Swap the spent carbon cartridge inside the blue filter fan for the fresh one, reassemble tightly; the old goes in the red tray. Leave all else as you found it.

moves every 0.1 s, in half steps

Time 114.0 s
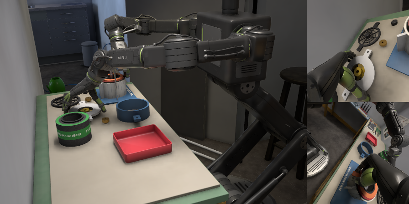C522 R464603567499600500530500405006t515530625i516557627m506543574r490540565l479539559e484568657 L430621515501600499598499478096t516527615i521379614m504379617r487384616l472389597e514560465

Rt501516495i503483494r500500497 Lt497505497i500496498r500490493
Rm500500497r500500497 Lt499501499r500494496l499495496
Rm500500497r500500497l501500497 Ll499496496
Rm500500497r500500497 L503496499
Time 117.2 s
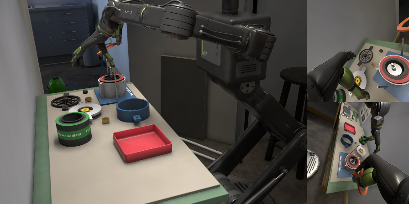C522 R455574596499600500480500402005t515531625i517556627m507545563r490543556l478542551e498559671 L440584540500600499598499482096t515521617i521383617m504381617r487381614l472384594e513539475

R485526556502526501500 L535448574t500505498e496458551
R492518537502518501500 L533462573500498500500
R497508517 L530486567
L527510556500498500500
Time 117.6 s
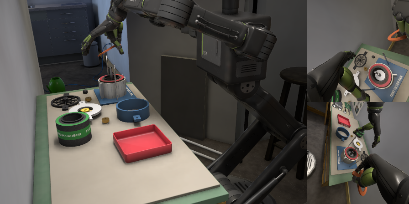C522 R453578604499600501469500405005t515531625i517556627m507545563r490543556l478542551e504561677 L446578555500600499599500484096t515524616i521382616m504381618r487381614l472384594e512532485

L522536545
L518556536502498501500
L514574524503498499500e485524517
L509578512
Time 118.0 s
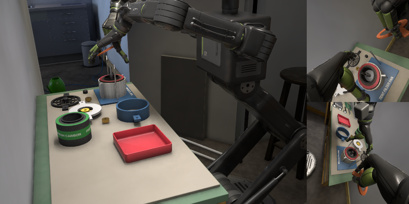C522 R453578603499600501469500405005t515531625i517556627m507545563r490543556l478542551e504561677 L449591562500600500599500485096t515524616i521382616m504381618r487381614l472384594e510535490

L506562506500498500500
L504542500
L504520498
hold
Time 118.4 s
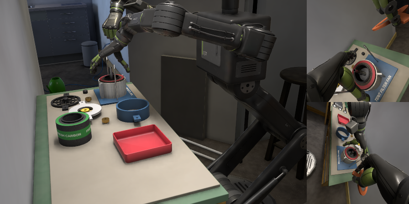C522 R453578603499600501469501405005t515531625i517556627m507545563r490543556l478542551e504561677 L450600563500600500599500486096t515524616i521382616m504381618r487381614l472384594e508540490

hold
hold
L498508499
L497520498499504502500
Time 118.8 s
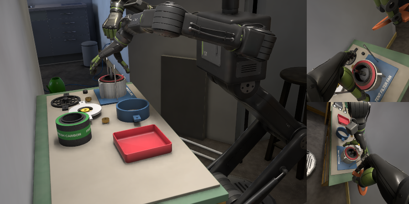C522 R453578603499600501469500405005t515531625i517556627m507545563r490543556l478542551e504561677 L449601563500600500599500486096t515524616i521382616m504381618r487381614l472384594e508540491

L498528499
L499528497t500498501i500505503m500505503r500505503l500505504
L501524498502502501500t500495503
L503518499i500504503m500505503r500504503l500505504
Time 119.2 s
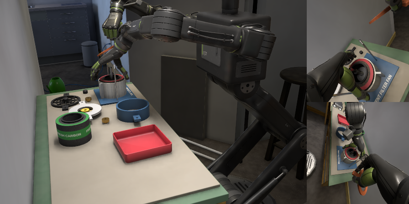C522 R453578603499600501469500405005t515531625i517556627m507545563r490543556l478542551e504561677 L449607563500600500599500483096t515521618i521386619m504386620r487385616l472389597e507544490

L504508498500500500500i500504503m500504503r500504503l500505503
Lt500498501i500504503m500504503r500504503l500504503
Lt500503498i500506503m500505503r500505503l500504503
Li500507503m500505502r500505503l500504503
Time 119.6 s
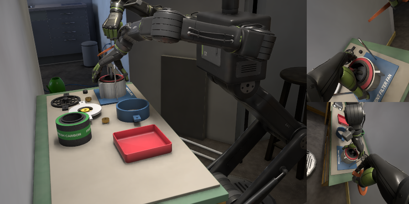C522 R453578603499600501469500405005t515531625i517556627m507545563r490543556l478542551e504561677 L449608562500600499599500484096t515521618i521392623m504391624r487390620l472394601e507545490

Li500506503m500505502r500506502l500505503
Lm500505501r500506501l500504502
Li501500500m500504500r500505500
L503498499i500498499m500505500r500505500l500499500
Lm500505500r500505500
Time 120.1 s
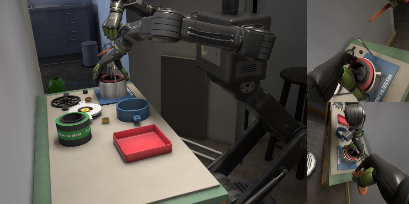C522 R453578603499600501469500405005t515531625i517556627m507545563r490543556l478542551e504561677 L449608563500600500599500484096t515523617i521395624m504399625r488399622l472398603e507544490

L503496499m500505500r500505500
L503486499t500498501i500502501m500501500r500503500l500505502
L504472498t500493503i500505501m500501500e505482503
L504456498t500488505i500506502m500503501l500503502e508474502
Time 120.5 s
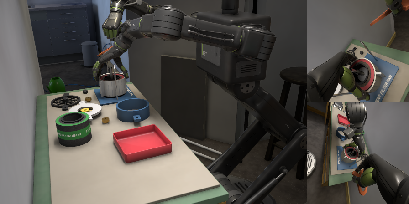C522 R453578603499600501469501405005t515531625i517556627m507545563r490543556l478542551e504561677 L449604562500600500599500484096t515521618i521397625m504399625r488403622l472402605e507543490

L504444498t500488505i500506502m500505501e508474502
L503434499t499490503i500508502m500507500r500502500l500501501e508472502
L503430499t498492502i500511503m500509500e510470503
L501428498t497493501r500503501e510470506
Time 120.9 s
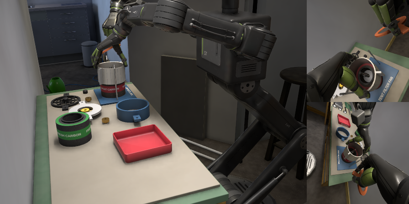C522 R453578603499600501469500405005t515531625i517556627m507545563r490543556l478542551e504560677 L449590563500600500599500484096t517519620i521396625m504398625r488403621l472403606e509536490

L502428497r500503501
L503428499
L503430499
L503442499
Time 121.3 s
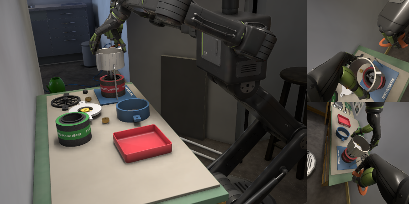C522 R453578603499600501469501405005t515531625i517556627m507545563r490543556l478542551e504561677 L449576563500600500599500484096t516519619i521397625m504399625r487403622l472403606e511531491

L504456498
L504474498
hold
Lt497492502m501507501r500501500
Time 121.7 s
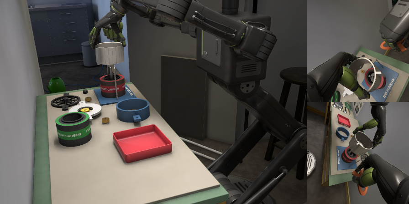C522 R453578603499600501469500405005t515531625i517556627m507545563r490543556l478542551e504561677 L449571563500600500599500484096t516519619i521397625m504399625r487403622l472403606e512529492

hold
hold
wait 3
Lt498493502r501502500
hold
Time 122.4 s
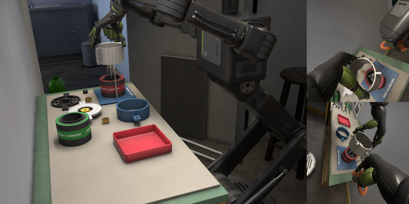C522 R453578603499600501469500405005t515531625i517556627m507545563r490543556l478542551e504561677 L449572563500600500599500484096t515520619i522397625m504399625r488403622l472403606e512529492

hold
L502480492
L501458482500498500500e510482499
L500448461e516478484
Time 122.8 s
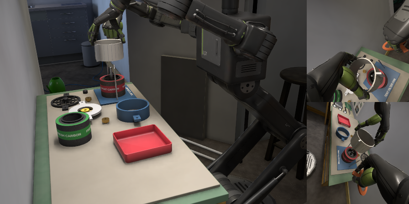C522 R453578603499600501469500405005t515531625i517556627m507545563r490543556l478542551e504561677 L449566560500600499599500485096t515520619i522397625m504399625r488403622l472403606e513527491

L501450440500498500500
L499462416500496500500
L497474398500496500500
L496486389500496500500e527506427
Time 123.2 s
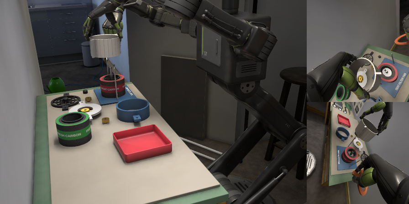C522 R453578603499600501469500405005t515531625i517556627m507545563r490543556l478542551e504561677 L448559541500600500599500487096t515520619i522397625m504399625r488403622l472403606e518526480

L496496389500496500500t499493502i498508502r499502500e529508431
L498502390500496500500
L498506390500496500500
L496508389500496500500
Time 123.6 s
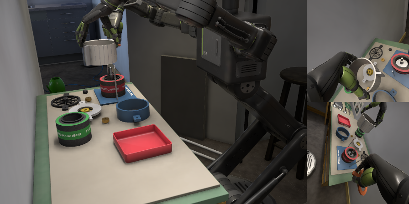C522 R453578603499600501469500405005t515531625i517556627m507545563r490543556l478542551e504561677 L447561518500600500600500490096t515520619i521397625m504399625r487404622l472403606e524529465

L496512389498494499500e532522447
L496514389e531520451
L497516391499496502500e530524453
L495520390499494502500e531528456
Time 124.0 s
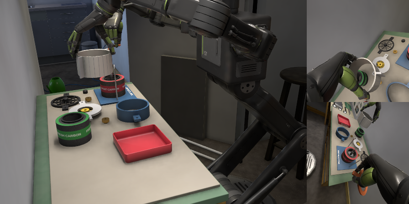C522 R453578603499600501469500405005t515531625i517556627m507545563r490543556l478542551e504560677 L446564494500600499600500493096t515520619i520397625m504399625r487404622l472403606e531534453

L495522390e527528462
L497522391500496500500e525528466
L497524391500494500500e525526470
L498530394e520528474
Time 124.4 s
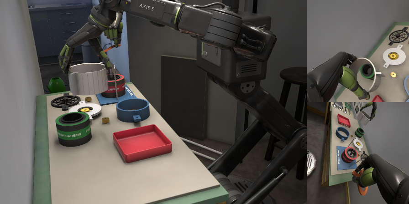C522 R453578603499600501469501405005t515531625i517556627m507545563r490543556l478542551e504561677 L444570470500600499600500497096t515520619i520397625m504399625r487404622l472403606e537540446

L497534396500496500500r501503501e515530479
L497540396500496500500e511532481
L497544398500494500500e509530485
L498552406m500507501r500501500e507530488
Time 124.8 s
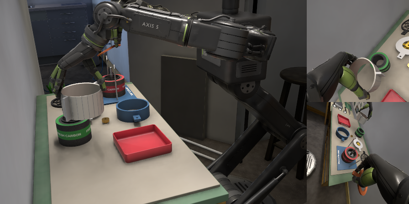C522 R453578603499600501469500405005t515531625i517556627m507545563r490543556l478542551e504561677 L443580449501600500600499500096t515520619i520397625m504399625r488404622l472403606e540547441

L498562413497496501500e502534489
L497572426497496501500e498536492
L498576441499496502500e500536493
L500576461500496500500
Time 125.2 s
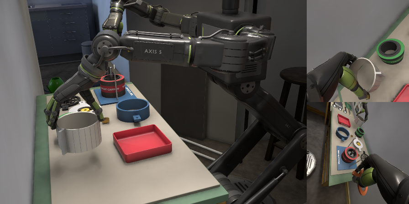C522 R453578603499600501469501405005t515531625i517556627m507545563r490543556l478542551e504561677 L442596434501600499600499503096t515520619i520397625m504399626r487404622l472403606e541554439

L502572478500496500500
L501558494
L503546499
L502528501
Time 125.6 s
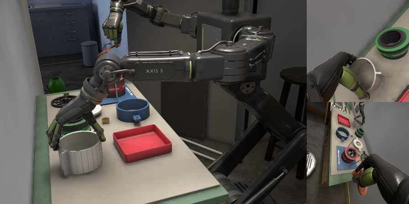C522 R453578603499600501469501405005t515531625i517556627m507545563r490543556l478542551e504561677 L442608432501600499600499504096t515520619i520397625m504399626r487404622l472403606e541560438

L502518501
hold
hold
Lt497494502i500506502m501505501
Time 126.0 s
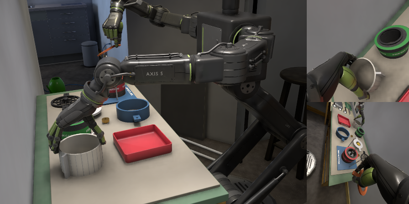C522 R453578603499600501469501405005t515531625i517556627m507545563r490543556l478542551e504561677 L442609432501600499600499504096t515520619i520397625m504399626r487403622l472403606e541561438

Lt500498500i500502500m500502500r500501500
Lt500501499i500499500m500499500r500499500l500499500
Lt500503498i500498499m500497500r500496500l500497499
Lt501504498i500495498m500494500r500494500l500496498
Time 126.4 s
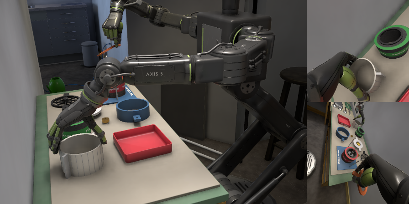C522 R453578603499600501469501405005t515531625i517556627m507545563r490543556l478542551e504561677 L442609432501600499600499504096t515523617i521396625m504397626r487401622l472402606e541561438

Lt504510493i500481489m500484492r500480493l500485491
Lt501509493i500480487m500486492l501487491
Lt499501498i500490493m500490494r500487494
Lt498494503i501499499r500495497l500494495
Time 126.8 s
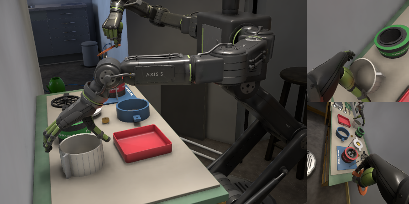C522 R453578603499600501469501405005t515531625i517556627m507545563r490543556l478542551e504561677 L442610432501600499600499504096t516531612i521379615m504382618r487382615l473388596e541562438

Lt499493505i500503502
L503494499i500502501
L503480499
L502468501t500498501i500504503m500505503r500505503l500504503
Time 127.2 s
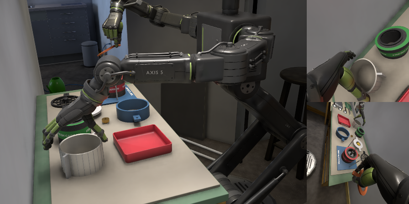C522 R453578603499600501469501405005t515531625i517556627m507545563r490543556l478542551e504561677 L442607432501600499600499504096t515525616i521382616m504381618r487381614l472385594e541561438

L503460511t500495503
L503458523i500505503r500504503l500503503
L505460550500502500500i500501500m500501500e504476500
L507466579500504500500t500492503i500504502m500503501e502474501
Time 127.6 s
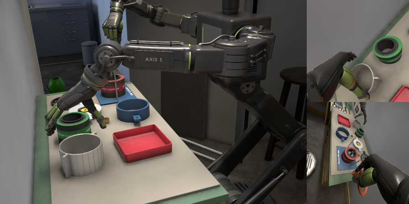C522 R453578603499600501469501405005t515531625i517556627m507545563r490543556l478542551e504561677 L443599440501600499600499503096t515520619i521386619m504386621r487386618l472388597e542557438

L509474598500504500500t500499500i500499500m501500500e501476503
L509480607500504500500t500494502i500504502m500503501e496478507
L508480609500504500500t500503499i500499500m500499500
L508482609502504501500
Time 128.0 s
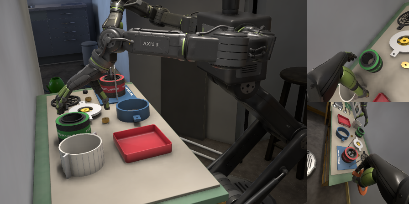C522 R453578603499600501469501405005t515531625i517556627m507545563r490543556l478542551e504561677 L444595462501600499600499500096t515517620i521387620m504388622r487386618l472389597e541552440

L508484612502506501500
L509484610
L509486610500504500500e468480527
L509488610500504500500e465476532
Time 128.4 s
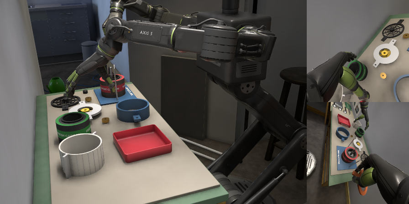C522 R453578603499600501469501405005t515531625i517556627m507545563r490543556l478542551e504561677 L445592486500600499600500497096t515519619i521386620m504387621r487386618l472389597e535549444

L510488608501504498500e461478538
L509488610501506498500e458480543
L509490610
L510490608500504500500
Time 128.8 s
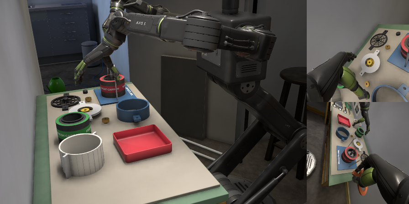C522 R453578603499600501469501405005t515531625i517556627m507545563r490543556l478542551e504561677 L447591510501600499600499494096t515519619i521386620m504387621r487386618l472389597e527544453

L509492610502504501500
L510492608502504501500e458482563
L510496608500504500500e459482569
L510498608500504500500e459488573
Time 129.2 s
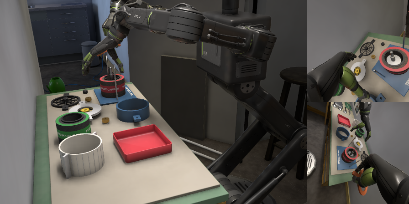C522 R453578603499600501469501405005t515531625i517556627m507545563r490543556l478542551e504561677 L448590534500600499600499491096t515519619i521386620m504387621r487386618l472389597e517540467

L508502609502504501500e461494577
L509508607502504501500e465498579
L509518598500504500500e470506575
L509526587499504502500e474510571
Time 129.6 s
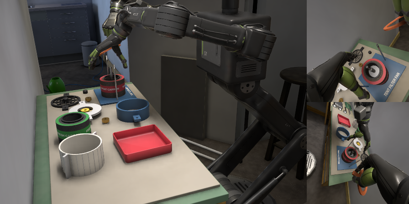C522 R453578603499600501469501405005t515531625i517556627m507545563r490543556l478542551e504561677 L449593557500600499599500488096t515519619i521386620m504387621r487386618l472389597e510540483

L506532557499504502500
L505530531
L504518509
hold
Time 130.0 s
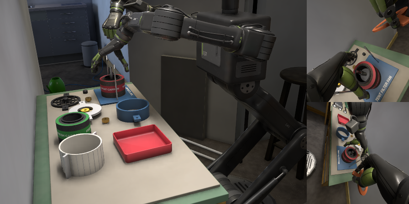C522 R453578603499600501469501405005t515531625i517556627m507545563r490543556l478542551e504561677 L450598563499600498599500487096t515519619i521386620m504387621r487386618l472389597e507543490

hold
hold
L503510499
L503522499
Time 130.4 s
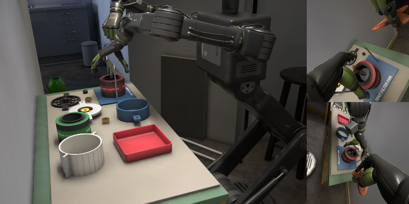C522 R453578603499600501469500405005t515531625i517556627m507545563r490543556l478542551e504561677 L450600563500600498599500487096t515519619i521386620m504387621r487386618l472389597e507543490

L503528499
L503528499502500501500t500496503i500507504m500505503r500506503l500509506
L503524499t500495503
L504516498t500493503i500508504m500505503r500505503
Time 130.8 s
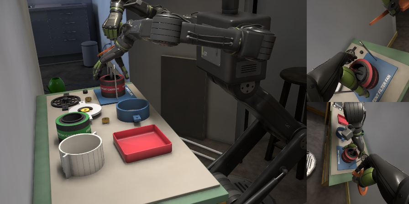C522 R453578603499600501469500405005t515531625i517556627m507545563r490543556l478542551e504561677 L450606563499600499599501487096t515515622i521392623m504391624r487391620l472397603e506547490

L504508498t500493503i500507503m500505502r500505502
Lm500506501r500505501l500501501
Lt500501500i500499500m500505500r500505500
Lm500505500r500505500l500498499
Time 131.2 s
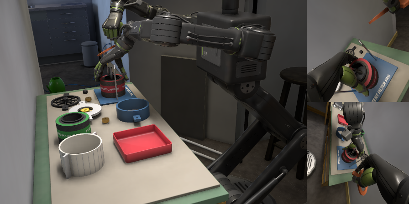C522 R453578603499600501469500405005t515531625i517556627m507545563r490543556l478542551e504561677 L450606563499600499599501487096t515514622i521395624m504397625r488397622l472399604e506548490

Lm500505500r500505500
Lt500487504i500505502m500502501l500501500
L503498499t500476505i500511503m500504501l500501500
Lt500469505i500515504m500507501l500498499
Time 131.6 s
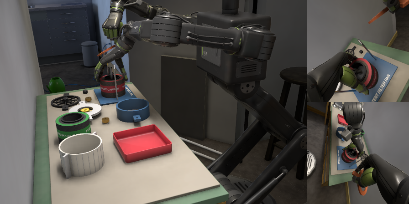C522 R454578603499600501469500405005t515531625i517556627m507545563r490543556l478542551e504561677 L450607563499600499599501487096t515510624i521396625m504397626r487401622l472398603e506548490

Lm500509500r500504501l500495497
L500496500r500505501l500497498
L501488498l500502501
L501474498r501503500l499503502
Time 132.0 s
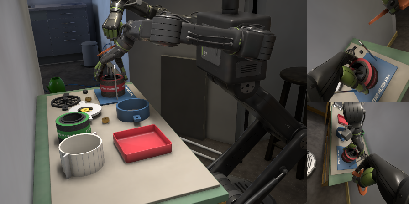C522 R453578603499600501469501405005t515531625i517556627m507545563r490543556l478542551e504561677 L450605563499600499599500487096t515510624i521396625m504398625r487402622l473398604e506547490

L501454498e506474501
L504440498t499473504l500502501e508468502
L504428498e510466503
L504426498e509468505
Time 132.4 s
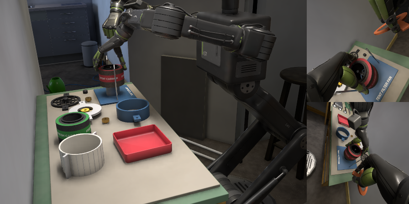C522 R453578603499600501469501405005t515531625i517556627m507545563r490543556l478542551e504561677 L450593563499600499599501487096t515510624i521396625m504398625r488402622l472401605e508541490

L501426498e509468508
L501428498e509470508
L503428499e510470511
L503428499e510472511
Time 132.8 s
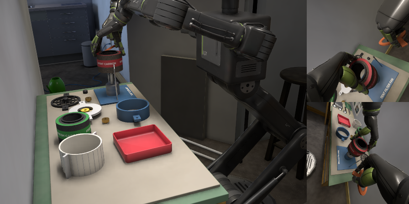C522 R453578603499600501469501405005t515531625i517556627m507545563r490543556l478542551e504560677 L450578563499600499599501487096t515510624i521396625m504398625r488402622l472401605e510534491

L505440499e507478511
L504454498e506482510
L501474498e503490506
Le501496505
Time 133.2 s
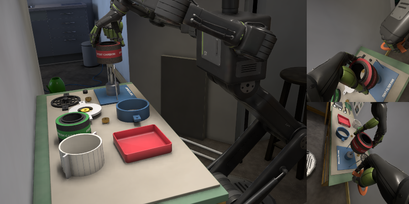C522 R453578603499600501469500405005t515531625i517556627m507545563r490543556l478542551e504560677 L450570563499600499599501487096t515510624i521396625m504398625r488402622l472401605e511531492

hold
hold
hold
Lt501473504i498514503m501509501r500504501l500499500
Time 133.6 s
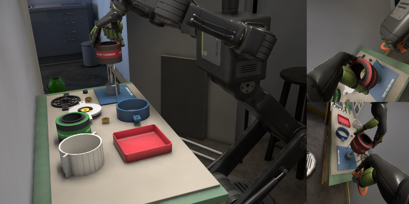C522 R453578603499600501469500405005t515531625i517556627m507545563r490543556l478542551e504561677 L450570563499600499599501487096t515510624i521396625m504398625r488402622l472401605e511531492

L504494498
L506480494500502500500
L506464490l500501501
L508456475
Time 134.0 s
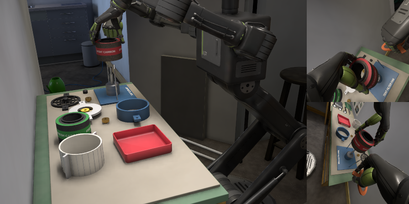C522 R453578603499600501469500405005t515531625i517556627m507545563r490543556l478542551e504561677 L450566562499600499599500486096t516510624i521397625m504398626r487402622l472402606e512529492

L514456457
L523466434500502500500
L527480416
L530496406503502499500e534504415
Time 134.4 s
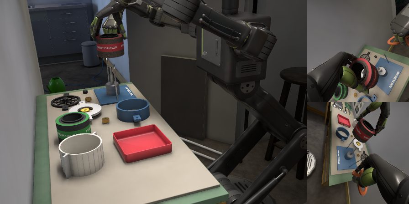C522 R453578603499600501469500405005t515531625i517556627m507545563r490543556l478542551e504561677 L454561547499600499599501485096t516510624i521397625m504398626r487402622l472402606e516528480

L531506400
L532512398500502500500t499474504r501503500l500499499
L531518400500502500500
L530524402500502500500l500494497
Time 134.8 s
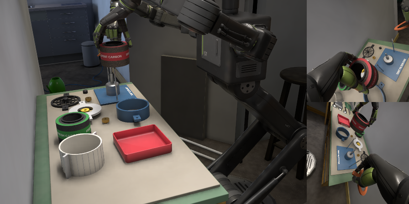C522 R453578603499600501469500405005t515531625i517556627m507545563r490543556l478542551e504561677 L461565525499600501599501484096t515510624i521397625m504398626r487402622l472401605e526532460

L530526402500502500500t499474504r501504500l500492496e554532425
L530526402e561532429
R503498499 L530530402501502498500l499500500e565536434
L530532402e566540439
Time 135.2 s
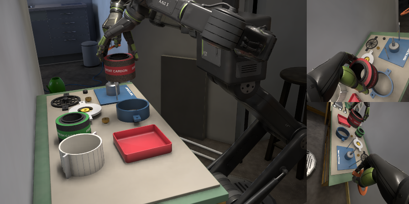C522 R453578603499600501469500405005t515531625i517556627m507545563r490543556l478542551e504561677 L467572504500600501598500482096t515510624i521397625m504398626r487402622l472396602e539540445

L530532402500502500500e569538446
L531532404500502500500r501503501l501499500
L531532404500502500500
L529532403500502500500
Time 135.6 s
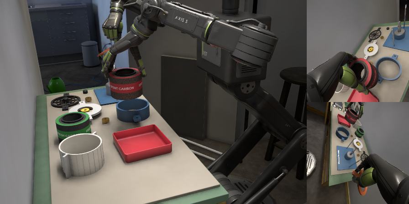C522 R453578603499600501469500405005t515531625i517556627m507545563r490543556l478542551e504561677 L473579484500600502598501480096t515510624i521397625m504398626r487402622l472397603e554549434

L528534405t499475504l500502501
L528538405500502500500
L530540406i499513503l499502501
L527540411500502500500l499502501
